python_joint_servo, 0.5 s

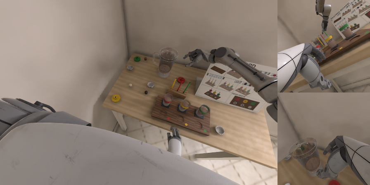R joints 58 38 -59 71 100 -35 21, 778 -79 196, -20 68 -70, 96 29 0, 34, tips 13 16 134, 17 87 136, 7 47 80, -11 43 71. L joints 1 -5 -91 75 -69 -101 104, 302 -125 22, 56 14 -82, -80 -19 -57, 69, tips 12 -8 134, 26 -93 135, 7 -93 136, -11 -43 71. Torso joints 923. Base. Head 21 58. Camera 119 22 727, 49 19 -85, 35 -94 0
right.servo_j([1.018, 0.671, -1.024, 1.231, 1.745, -0.603, 0.368])
right.gripper.move(0.034)
right.move_thumb(0.013, 0.016, 0.134)
right.move_index(0.017, 0.087, 0.136)
right.move_middle(0.007, 0.047, 0.080)
right.move_ring(-0.011, 0.043, 0.071)
left.servo_j([0.019, -0.089, -1.581, 1.317, -1.196, -1.756, 1.809])
left.gripper.move(0.069)
left.move_thumb(0.012, -0.008, 0.134)
left.move_index(0.026, -0.093, 0.135)
left.move_middle(0.007, -0.093, 0.136)
left.move_ring(-0.011, -0.043, 0.071)
torso.move(0.923)
base.move(0.000, 0.000, 0.000)
head.move(0.361, 1.017)

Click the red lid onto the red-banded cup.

right.servo_j([1.085, 0.643, -1.141, 1.202, 1.588, -0.689, 0.232])
right.gripper.move(0.025)
right.move_thumb(0.014, 0.022, 0.134)
right.move_index(0.017, 0.078, 0.136)
right.move_ring(-0.010, 0.044, 0.071)
left.move_middle(0.007, -0.094, 0.136)
left.move_ring(-0.011, -0.044, 0.071)
head.move(0.359, 1.015)
